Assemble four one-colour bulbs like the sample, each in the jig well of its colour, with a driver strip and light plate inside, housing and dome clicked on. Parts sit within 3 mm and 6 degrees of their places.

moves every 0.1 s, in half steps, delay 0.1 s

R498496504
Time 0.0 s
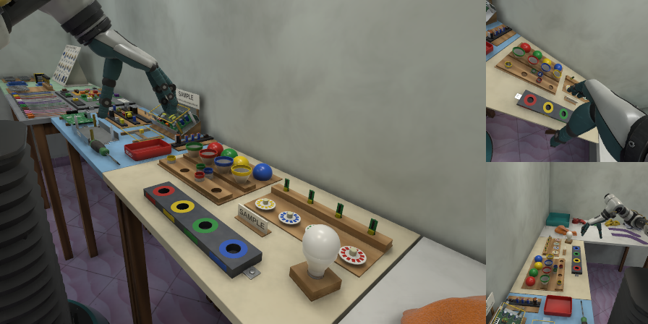C523 R453533385500600500584500555096t515488623i521606624m504606625r487607622l472604602e425514299

B499498504
B495494513
B491487525
B486480537
B483475548
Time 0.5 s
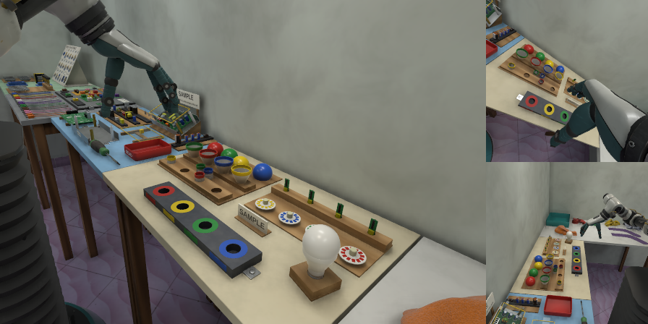C523 R453533387500600500582500558096t515488623i521606624m504606625r487607622l472604602e428513299

B480470557
B479467562
B477465566
B477465567
B478466565
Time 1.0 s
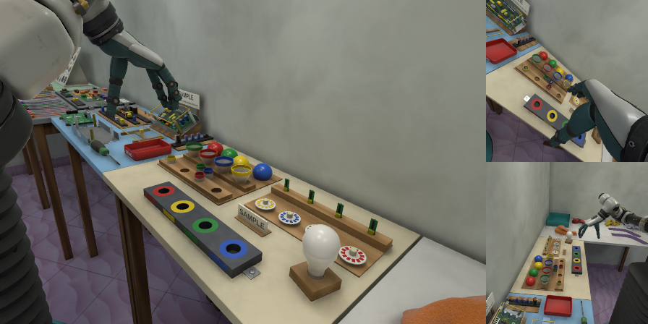C523 R453533392500600500566500575096t515488623i521606624m504606625r487607622l472604602e447513301

R496496505 B479469560
B482473553
B484476545
B488482533
B492489521
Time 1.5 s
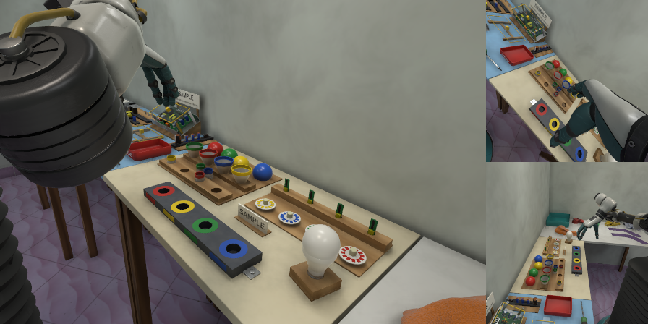C523 R451533397500600500551500586096t515488623i521606624m504606625r487607622l472604602e465514308

B497496510
hold
hold
hold
hold
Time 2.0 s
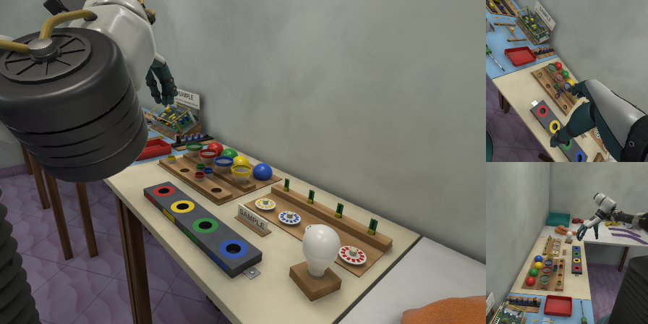C523 R450533399500600500547500588096t515488623i521606624m504606625r487607622l472604602e468514309

hold
hold
hold
hold
R497492503
R497478503e497484497
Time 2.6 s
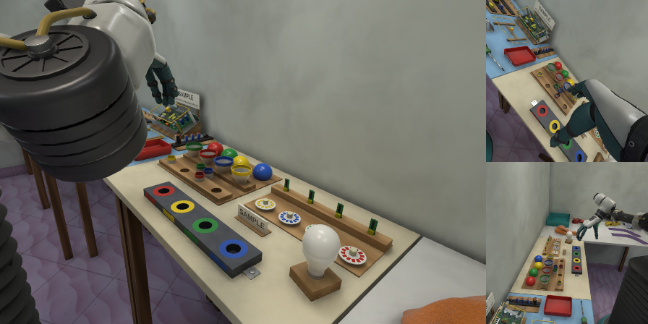C523 R451533398500600500547500588096t515488623i521606624m504606625r487607622l472604602e468513309

R497462501e497478501
R495444502e496476509
R493440501e497482516
R495438502e497476516
R498444505e496470509
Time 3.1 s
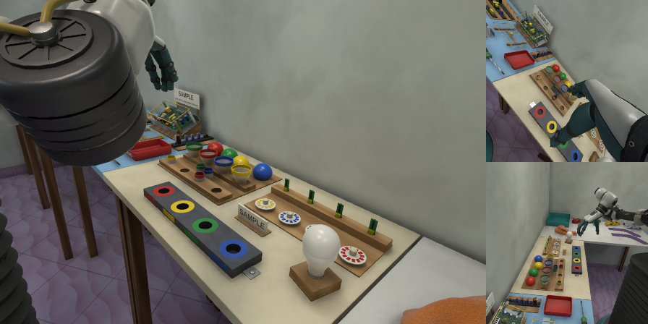C523 R451523398500600500547500588096t515488623i521606624m504606625r487607622l472604602e467511312

R498452505e495464502
R497452503e496460500
R497452503e495458498
R497460503e496454489
R497474503e496462485
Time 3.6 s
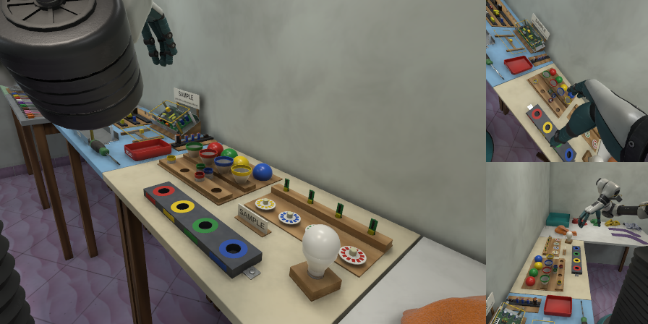C523 R451511398500600500547500588096t515488623i521606624m504606625r487607622l472604602e466503315

R497490503e497478486
hold
hold
hold
hold
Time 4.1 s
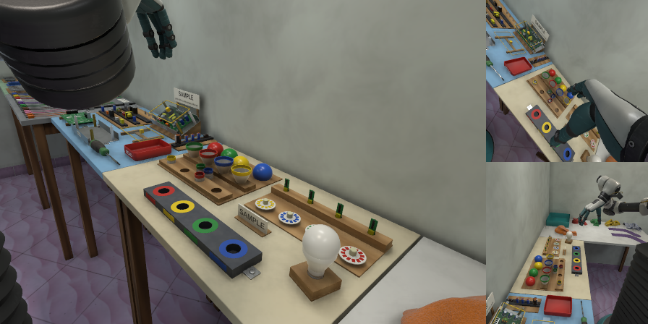C523 R451509398500600500547500588096t515488623i521606624m504606625r487607622l472604602e465500314

hold
Rr500499500
Ri501500500m501500500r500482501l500495503
Ri502500500r501452490l503467506
Ri502500500m502500500r502439461l507440489
Rr502458450l507444459
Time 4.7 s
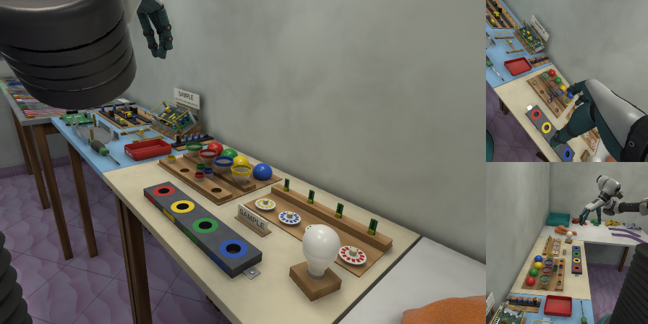C523 R451508398500600500547500588096t515488623i523605624m505606625r488569617l474580609e465500314

Rl502473455
Rr501498482l501496474
hold
Rr500500498l501500498
Rr500500498
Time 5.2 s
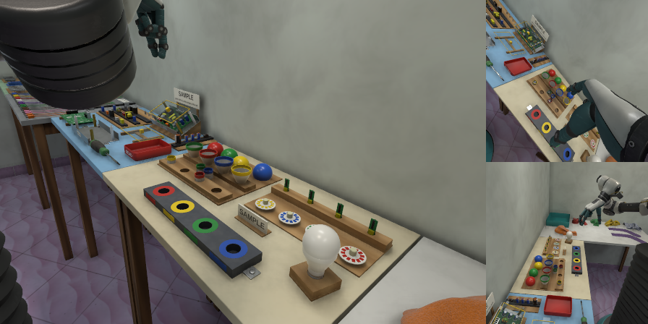C523 R451508398500600500547500588096t515488623i523606624m506606625r490540568l479538563e465500314

R493496506501500503500l500500498
R486498511503500508500l500500498
R478500515506502516500
R472500518508504521500l500500499
R467500521511504524500
R460500526512504532500
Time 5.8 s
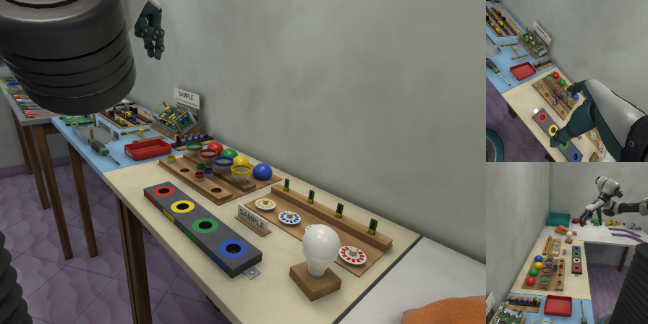C523 R448509400493600503548501588096t515488623i523606624m506606625r490540566l479539561e465501315

R455498528513506536500
R449494532514506543500
R444490532513508549500
R444486534515510557500
R441478535514512563500
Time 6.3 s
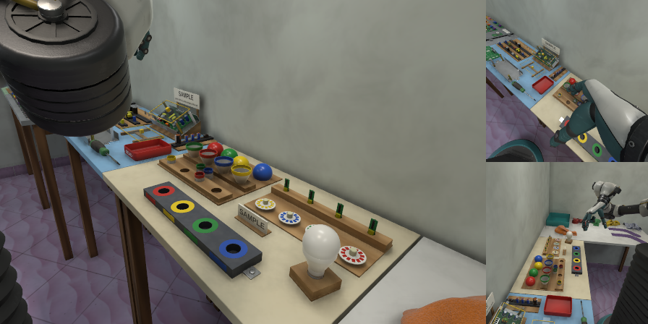C523 R435508408460590516551508586096t515488623i523606624m506606625r490540566l479539560e463507317

R444472534513516571500
R447464536510518576500
R454456535507518584500
R463450534505518589500
R479444534503520597500
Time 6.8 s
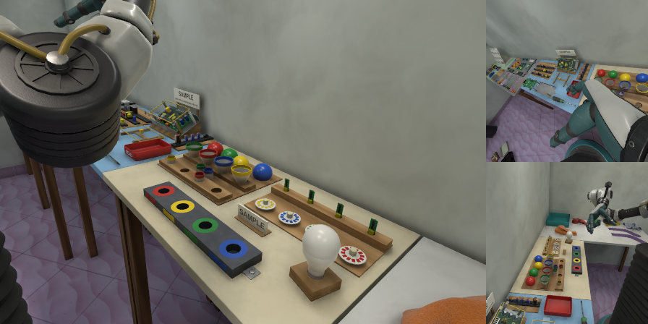C523 R421500417419548532550531580096t515488623i523606624m506606625r490540566l479539560e459517319

R494442534498522604500
R512442533496522609500
R530448531491522616500
R552458531488520623500
R574472530486520627500
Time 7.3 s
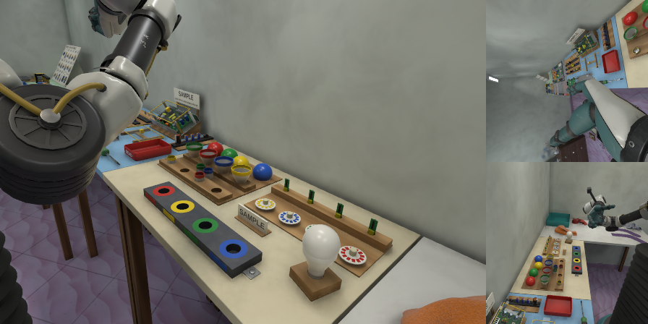C523 R421483425418469549518566573096t515488623i523606624m506606625r490540566l479539560e452528320

R595490528484518633500
R611516525483518639500
R623544519485516644500
R631578514485518649500
R641614507489520659500
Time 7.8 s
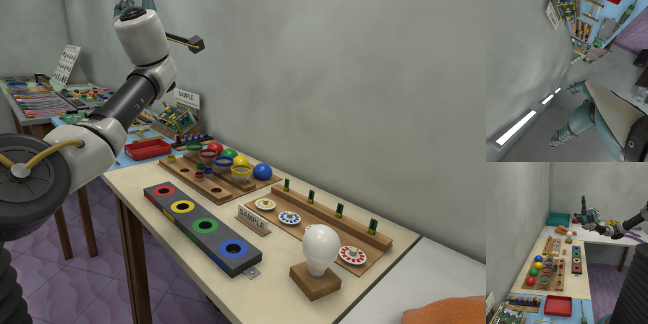C523 R449482432498423564450556566096t515488623i523606624m506606625r490540566l479539560e439541319

R634642497495524653500
R618654490500528635500
R590642489500530605500
R563622495495530576500
R542608503489526556500
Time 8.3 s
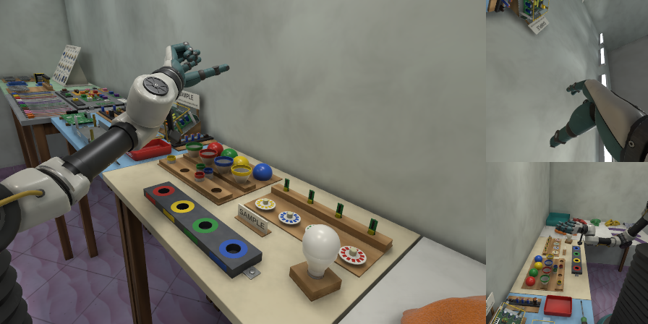C523 R484517431579477557439482577096t515488623i523606624m506606625r490540566l479539560e422551319

R523598512485520544500
R507596525481512538500e464518543
R490596539475504537500
R478614551467496547500
R469628565460488557500e620430500
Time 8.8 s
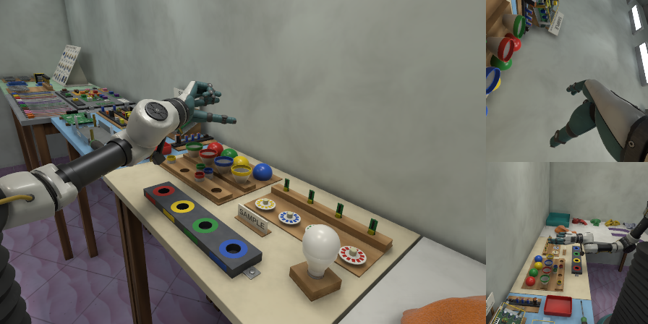C523 R490542433589512544461472587096t515488623i523606624m506606625r490540566l479539560e414552326

R462672577447486571500
R463700580438486582500
R476686575426492590500e443534661
R482678562419496591500e428518676
R483646545420500587500e418518678
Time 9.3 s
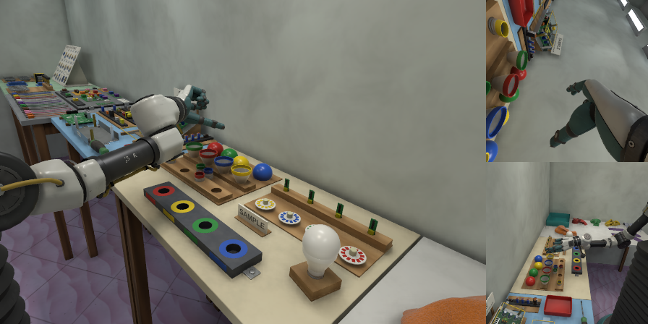C523 R481551447576535554453473584096t515488623i523606624m506606625r490540566l479539560e424546330

R473598527433496573500e412532667
R466530518457490553500e411546644
R458494512474482539500e406550625
R458484510476480535500e401534623
R460480507477480532500e396516618
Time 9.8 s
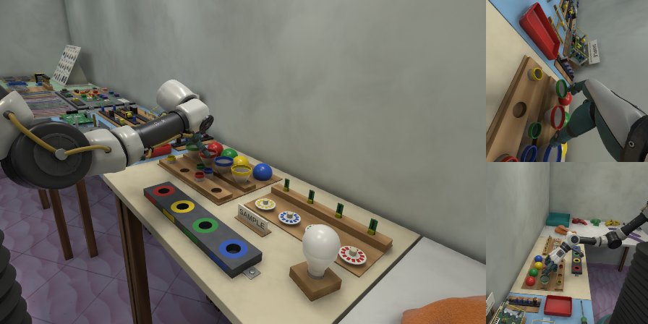C523 R472575455543586528459492591096t515488623i523606624m506606625r490540566l479539560e431543351

R461476505480482531500e395504611
R461478500481482529500e512468538
R463476499483482525500e511470535
R466474498484484521500e507472534
R465478500484486517500e503478532
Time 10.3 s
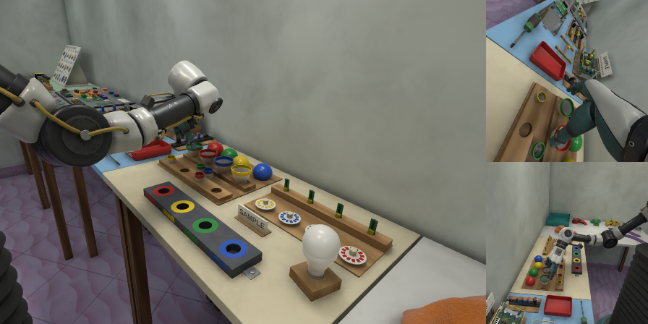C523 R461571457518597515447496585096t515488623i523606624m506606625r490540566l479539560e434538362

R470476498485488513500e504478530
R473476497488488512500e504480526
R476478496489490510500e503482523
R480480496490490509500e505484519
R484482497492492508500e504486517
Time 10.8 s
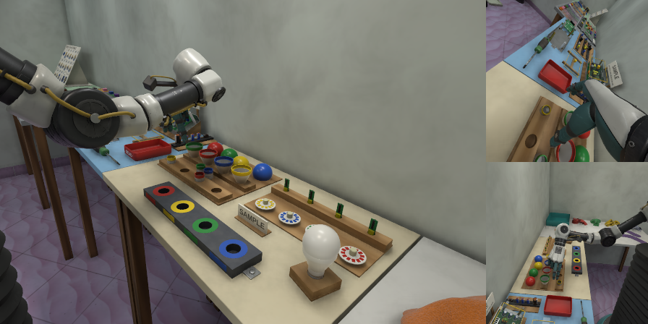C523 R454566456505600505438499579096t515488623i523606624m506606625r490540566l479539560e435533369

R486486496493494506500e399518572
R488488497496496505500e397522566
R493490497e398522563
R497490497498498504500e400524559
Re401524557
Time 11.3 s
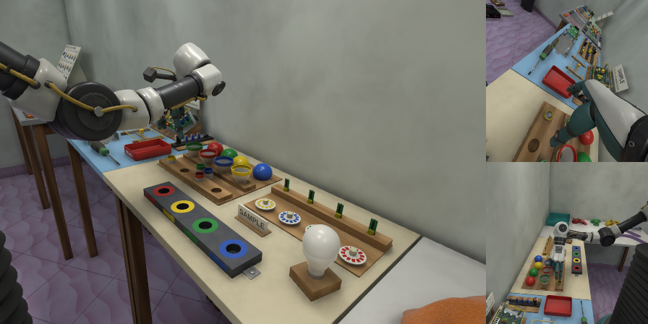C523 R451564456501600500435501576096t515488623i523606624m506606625r490540566l479539560e434531372

Re401526557
Re402526555
Re402526555
Re402526555
Re402526555
Re402526555
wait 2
R500502496t500510501i500486501m500489500
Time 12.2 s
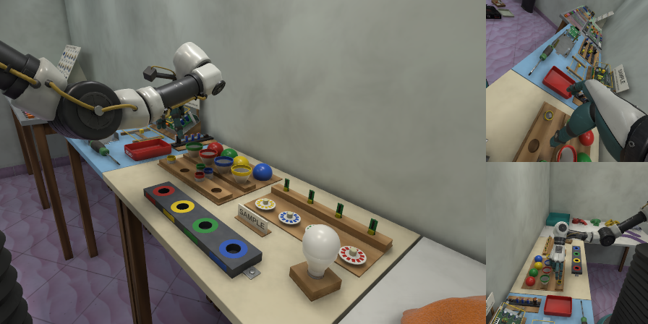C523 R451564456500600499435501576096t515488623i523606624m506606625r490540566l479539560e435531372

R496512498t500512501i500485501m500488500
R496526498t500514501i500488500m500488500
R496534500t500512500i500489500m500488500
R498542499t500512500i500488500m500488500
R498540499t500512500i500489500m500488500
